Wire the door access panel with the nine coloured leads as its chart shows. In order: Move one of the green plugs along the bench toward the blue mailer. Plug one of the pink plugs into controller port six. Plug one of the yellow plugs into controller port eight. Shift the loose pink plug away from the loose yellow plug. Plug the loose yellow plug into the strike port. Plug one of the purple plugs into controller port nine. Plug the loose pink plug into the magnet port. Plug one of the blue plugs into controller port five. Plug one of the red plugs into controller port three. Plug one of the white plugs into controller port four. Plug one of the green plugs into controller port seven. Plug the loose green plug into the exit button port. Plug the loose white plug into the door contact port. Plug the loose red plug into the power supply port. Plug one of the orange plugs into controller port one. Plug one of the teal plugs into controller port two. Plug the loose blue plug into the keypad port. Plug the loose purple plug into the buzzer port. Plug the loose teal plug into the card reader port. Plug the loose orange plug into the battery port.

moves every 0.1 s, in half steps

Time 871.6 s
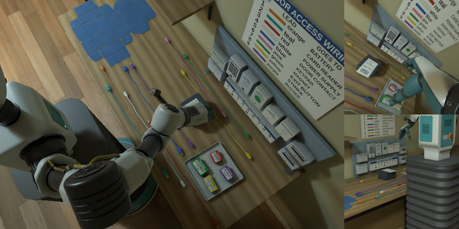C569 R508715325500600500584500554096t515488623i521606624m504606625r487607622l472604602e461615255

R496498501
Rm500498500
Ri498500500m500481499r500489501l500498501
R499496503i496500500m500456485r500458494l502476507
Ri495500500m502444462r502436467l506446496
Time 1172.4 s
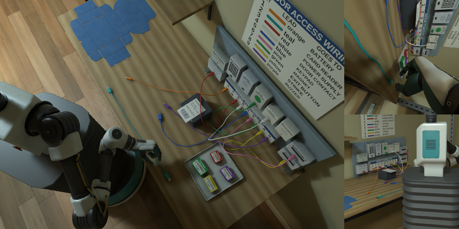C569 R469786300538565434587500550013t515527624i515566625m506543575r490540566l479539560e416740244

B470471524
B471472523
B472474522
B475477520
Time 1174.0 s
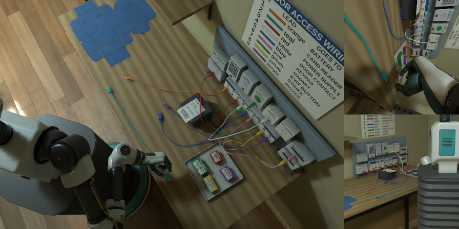C569 R480786289544565438582500558013t515527624i515566625m506543575r490540566l479539560e434740226

R493512503
R489528500
R489530500498502501500
R492520501
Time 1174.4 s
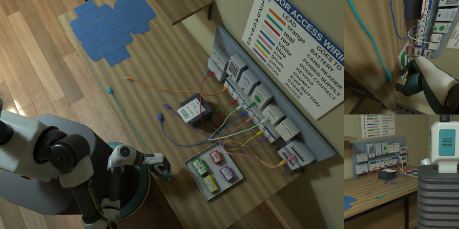C569 R478790288544564437582500557013t515527624i515566625m506543575r490540566l479539560e426744227

R496510501
hold
R499498503
hold
hold
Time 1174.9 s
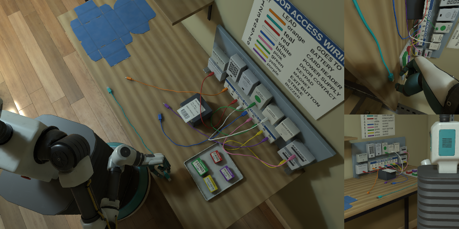C569 R478791288544564437582501557013t515527624i515566625m506543575r490540566l479539560e424745227

R499506503499500498500
R501514502
R501520502
R501522502502498499500
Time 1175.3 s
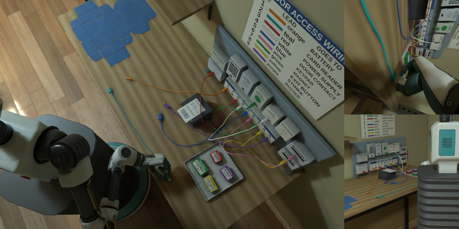C569 R478795288544564437582500557013t515527624i515566625m506543575r490540566l479539560e423747228

R501520502
R499518503
R499512503
R499508503
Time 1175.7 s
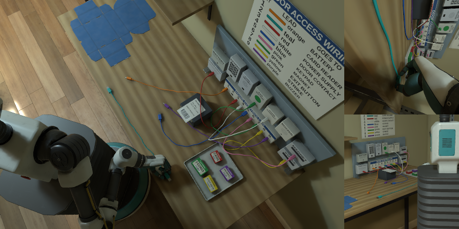C569 R479798288545564438582499558013t515527624i515566625m506543575r490540566l479539560e421748229

R499502503
hold
hold
Rt500506500i500495500
hold
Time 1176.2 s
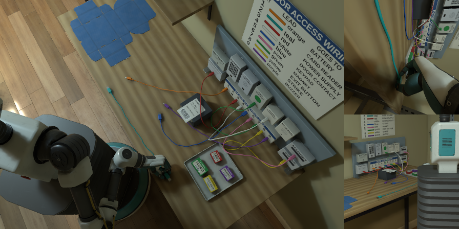C569 R479799288545564438582499558009t515529624i515564626m506543575r490540566l479539560e421748229

Ri500495500
Rt500505500i500494500
Rt500501500i500498500
Rt501507498i501492498m500500498r500500499l500500499
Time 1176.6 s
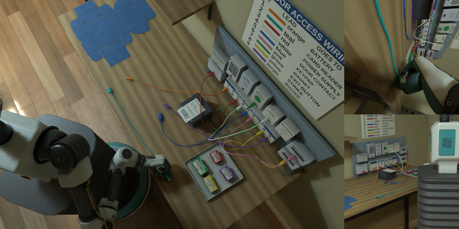C569 R479799288545564438582499558005t515532625i515561626m506543575r490540566l479539560e421748229

Rt502513495i503487495m500500497r500500497l500500497
Rt502517494i503483494
Rm500500497r500500497
Rt502518495i502483494m500500497r500500497l501501498
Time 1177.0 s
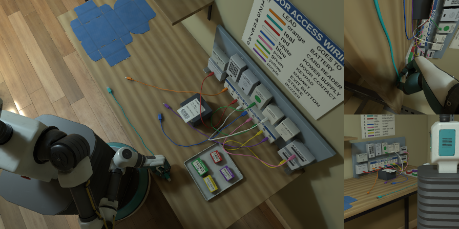C569 R479799288545564438582499558003t515533624i516560626m506543571r490540562l479539557e421748229

Rm500500497l501501498
Rm500500497r500500497l501501498
Rt502517494m500500497r500500497l500500498
R500494504t502520492i504480491m500500497l500500498
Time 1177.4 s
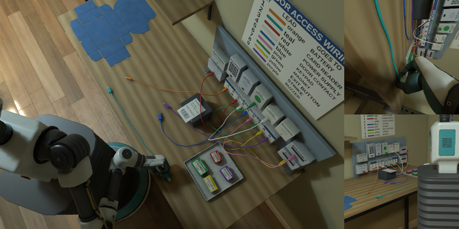C569 R479799288545564438582499558003t515534624i516560626m506544568r490540559l479540554e421748229

R498480507t503527489i505474488m500500497r500501497l500500498
R499462515t503527488i505473487m500500497l500501498
R503444535498496501500t503528488i504472487m500500497
R505432558497492499500t504528488m500501498r500501499l500501499
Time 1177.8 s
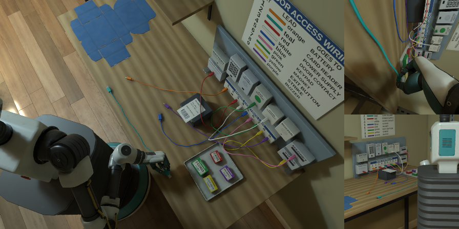C569 R479791293546564438580500559003t514534624i516559625m506544564r490541557l478541552e423748230

R506428588499484498500l500501499
R505432607500478500500m500501499r499502499
R507436624500474500500
R508444626500472500500
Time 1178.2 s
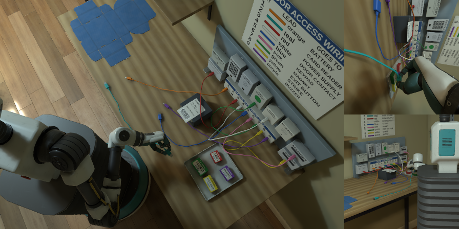C569 R481778314554564446571500571003t514534624i516560626m506545563r490543556l478542551e421763246

R514454630499466498500
R515462629499462498500
R520468630500460500500
R524472628500458500500
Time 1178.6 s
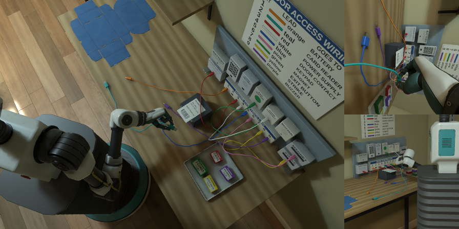C569 R485770341566564461550500586003t514534624i516560626m506545563r490543556l478542551e418775272

R530478628500458500500
R538482627500458500500
R550484624500464500500
R560486616500470500500
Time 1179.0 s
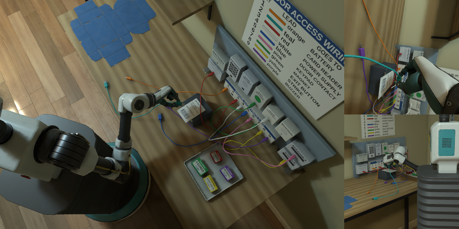C569 R494767367574564480526500596003t514534624i516560626m506545563r490543556l478542551e428776289

R575490606500474500500
R592494593500474500500t506528488
R612500564502470499500
R624504532502464499500
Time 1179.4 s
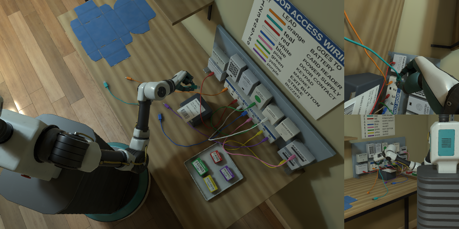C569 R514766385577563494507500600003t516534624i516560626m506545563r490543556l478542551e447769298

R623512496501460502500
R612518474501456502500
R596522465501456502500
R579526465500456500500
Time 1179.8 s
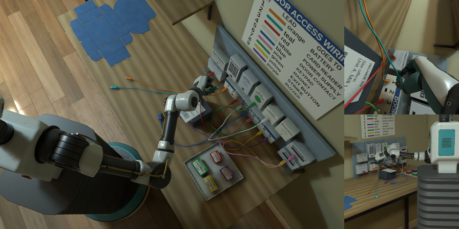C569 R535770382575564517478500597003t516534624i516560626m506545563r490543556l478542551e471749281

R564526471500458500500
R552524474500464500500
R541520478500472500500
R530518482500478500500
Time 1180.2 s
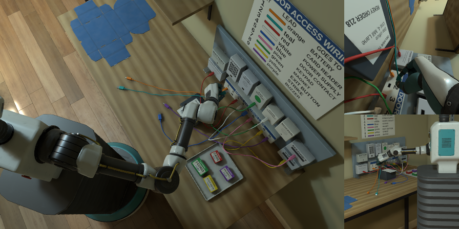C569 R546776378569564534456501590003t516534624i516560626m506545563r490543556l478542551e480735274

R521512488500482500500
R513506491500486500500
R509502495500488500500
R505502496
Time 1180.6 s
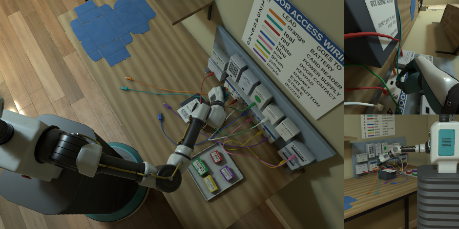C569 R549778376566563541447500585003t516534624i516560626m506545563r490543556l478542551e482732275

R501500497500496500500
hold
R496496500498498501500
hold
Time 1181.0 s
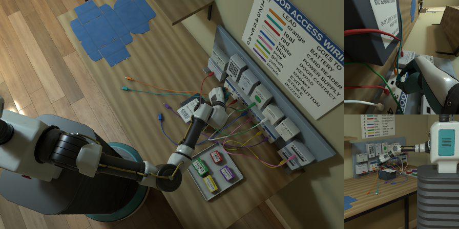C569 R549778376565564541446501584003t516534624i516560626m506545563r490543556l478542551e482731276

hold
hold
Rt503528488
R497496499
R497496497
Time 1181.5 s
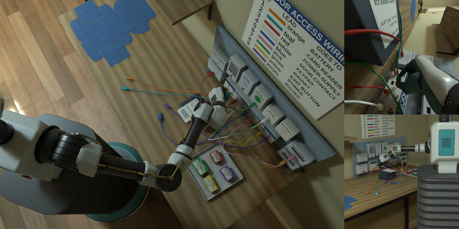C569 R549778376565564541446501584003t516534624i516560626m506545563r490543556l478542551e482731276

hold
hold
R497494499
hold
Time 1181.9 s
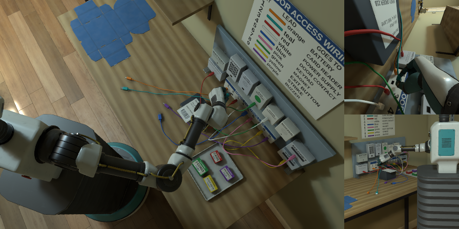C569 R550778376565564541446501584003t516534624i516560626m506545563r490543556l478542551e482731276

hold
hold
R501506502498500507500
R503516503494498513500
